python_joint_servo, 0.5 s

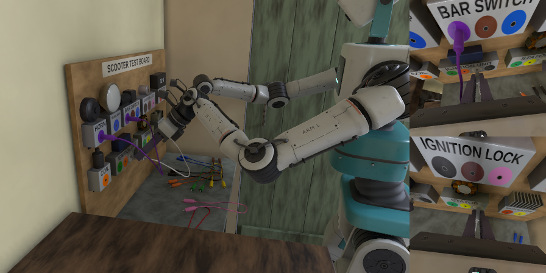R joints 65 1 -52 53 28 -66 31, 736 -31 941, 63 11 -77, 17 -99 0, 11. L joints 53 17 -46 79 15 -80 48, 696 171 940, 67 13 -73, 18 -98 -1, 11. Torso joints 391. Base. Camera 212 958 1320, 31 -89 -33, -94 -33 3
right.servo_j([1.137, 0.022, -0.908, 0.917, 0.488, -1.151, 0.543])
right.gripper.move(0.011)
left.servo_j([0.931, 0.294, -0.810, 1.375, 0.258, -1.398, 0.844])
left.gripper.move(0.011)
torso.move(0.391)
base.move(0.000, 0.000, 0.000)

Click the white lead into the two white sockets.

right.servo_j([1.170, -0.012, -0.900, 0.834, 0.494, -1.122, 0.516])
right.gripper.move(0.000)
left.servo_j([0.963, 0.267, -0.807, 1.248, 0.248, -1.291, 0.815])
left.gripper.move(0.000)
